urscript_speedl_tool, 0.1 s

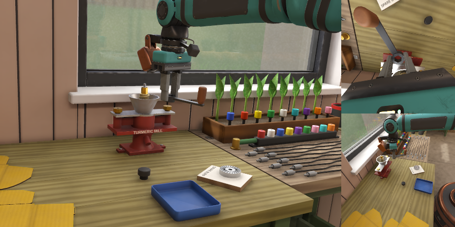R 9 188 1013, -1 100 1, -65 0 -76, 30. Camera 372, 2 23 97, 100 -7 0

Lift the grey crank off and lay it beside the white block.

speedl(in_tool([0.099, -0.046, 0.166, -0.02, 0.01, 2.01]), a=5)
rq_move(255)
